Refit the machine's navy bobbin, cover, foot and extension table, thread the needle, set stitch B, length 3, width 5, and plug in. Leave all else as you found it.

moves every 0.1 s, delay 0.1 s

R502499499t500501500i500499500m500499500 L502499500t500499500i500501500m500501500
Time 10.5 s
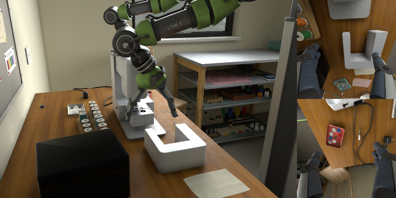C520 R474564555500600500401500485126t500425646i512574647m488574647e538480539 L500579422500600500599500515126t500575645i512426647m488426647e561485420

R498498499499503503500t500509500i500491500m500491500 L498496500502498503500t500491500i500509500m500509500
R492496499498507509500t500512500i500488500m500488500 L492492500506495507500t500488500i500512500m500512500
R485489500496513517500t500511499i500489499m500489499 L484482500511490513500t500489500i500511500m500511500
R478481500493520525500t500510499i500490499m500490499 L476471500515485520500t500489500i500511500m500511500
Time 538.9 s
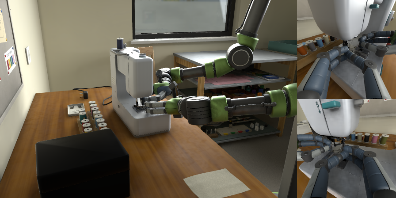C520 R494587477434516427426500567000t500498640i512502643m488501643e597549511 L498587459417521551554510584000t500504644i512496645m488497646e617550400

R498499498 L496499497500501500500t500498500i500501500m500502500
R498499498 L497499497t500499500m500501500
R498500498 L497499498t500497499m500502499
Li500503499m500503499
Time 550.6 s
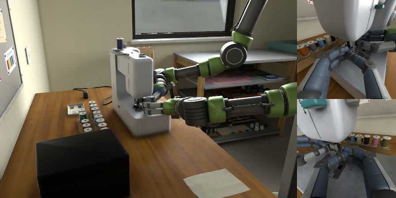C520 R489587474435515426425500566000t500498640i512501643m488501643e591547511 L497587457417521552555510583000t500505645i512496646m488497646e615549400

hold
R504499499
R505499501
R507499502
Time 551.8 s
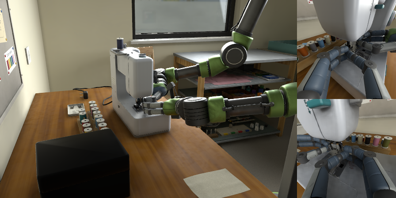C520 R490587475436515425424500565000t500498640i512501643m488501643e591547511 L497587457417521552555510583000t500505645i512496646m488497646e615549400

hold
R499499499
hold
hold
hold
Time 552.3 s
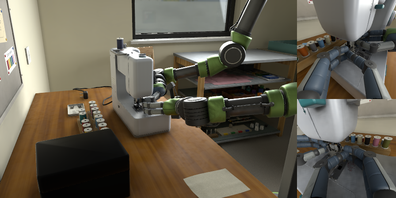C520 R488587474436515425424500565000t500498640i512501643m488501643e589547512 L497587457417521552555510583000t500505645i512496646m488497646e615549400

hold
R500499500
R500499500500500499500
hold
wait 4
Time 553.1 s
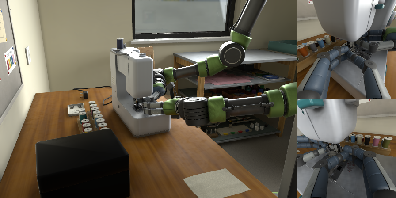C520 R488587474436516425424500565000t500498640i512501643m488501643e589547512 L497587457417521552555510583000t500505645i512496646m488497646e615549400

hold
hold
R500500501
R500500501500499501500
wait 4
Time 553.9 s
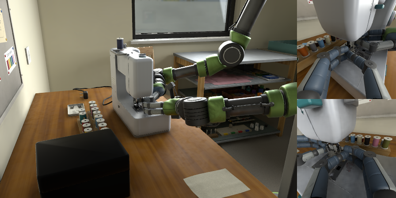C520 R488587475437515424423500564000t500498640i512501643m488501643e588547512 L497587457417521552555510583000t500505645i512496646m488497646e615549400

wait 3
R500499499
R498499498500501499500
R497499497
R497499497
R497499497
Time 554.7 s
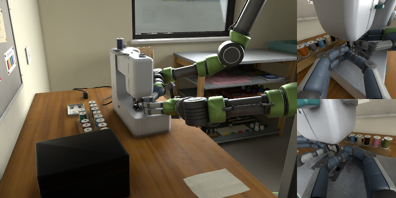C520 R487587474436516425424501565000t500498640i512501643m488501643e588546512 L497587457417521552555510583000t500505645i512496646m488497646e615549400

R497499497
hold
hold
hold
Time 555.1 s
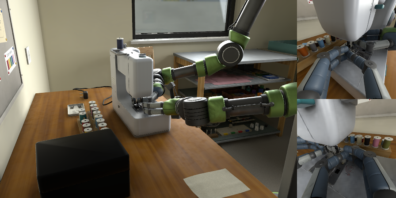C520 R486587473436516425424501565000t500498640i512501643m488501643e587546512 L497587457417521552555510583000t500505645i512496646m488497646e615549400

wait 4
R500499499
R499498499
R499497499
hold
R500497500
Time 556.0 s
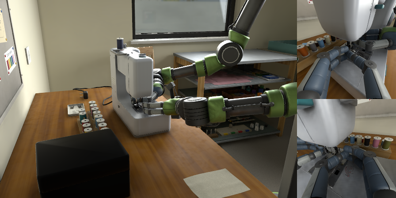C520 R485587473436516425424501565000t500498640i512501643m488501643e587546512 L497587457417521552555510583000t500505645i512496646m488497646e615549400

R501498501
R503498502
R504499503
R505499504500501501500
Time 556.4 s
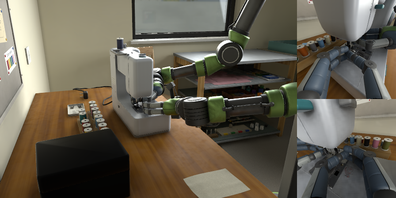C520 R485586473436516425424501565000t500498640i512501643m488501643e587546512 L497587457417521552555510583000t500505645i512496646m488497646e615549400

R506499504500502501500
R506499504
R507499504
R507499504500501500500
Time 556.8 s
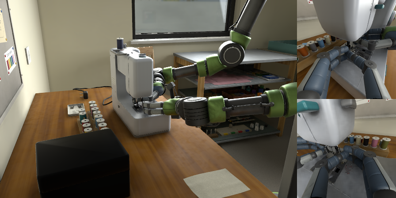C520 R487586475435515426425500566000t500498640i512501643m488501643e589547512 L497587457417521552555510583000t500505645i512496646m488497646e615549400

R507499503500502500500
R506499502
R504499501
hold
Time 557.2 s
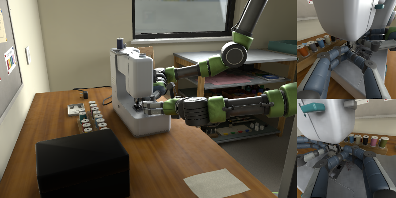C520 R488586476434516427426500567000t500498640i512501643m488501643e592548511 L497587457417521552555510583000t500505645i512496646m488497646e615549400

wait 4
R501500498500499500500
R500501496500498500500
R500502493501497500500
R500502493
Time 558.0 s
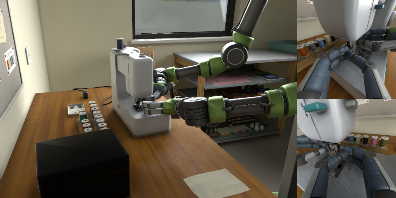C520 R489586475434515426426500567000t500498640i512501643m488501643e592548511 L497587457417521552555510583000t500505645i512496646m488497646e615549400

R501501494500498500500
R502500497500499500500
R504500500
R505500502
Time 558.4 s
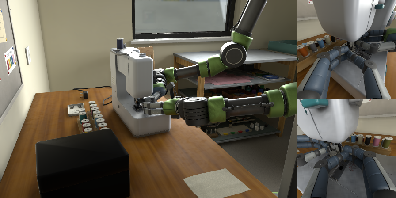C520 R489587474436516425424500565000t500498640i512501643m488501643e590547511 L497587457417521552555510583000t500505645i512496646m488497646e615549400

R507500503
R507499503
R506499502
R504499502
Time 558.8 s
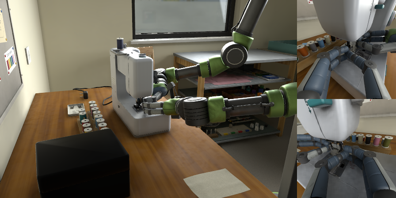C520 R490587474436516425424500565000t500498640i512501643m488501643e592548511 L497587457417521552555510583000t500505645i512496646m488497646e615549400

R500499503
R496498504
R493498502
R492498500
